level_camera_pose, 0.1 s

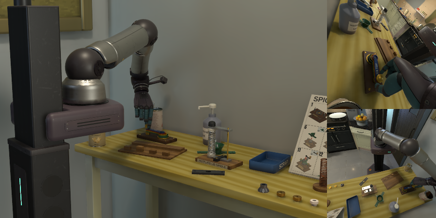R -65 454 1969, 0 100 0, 20 0 -98, 19, tips 15 23 124, 15 71 125, 7 43 74, -10 40 66, -21 39 59. Base. Camera 1281, 0 19 98, 100 0 0
R484613742500600500520500402019t500500500i500500500m500500500r500500500l500500500 B500500500

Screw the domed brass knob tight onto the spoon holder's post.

R484610742500600500520500402032t500491500i500509500
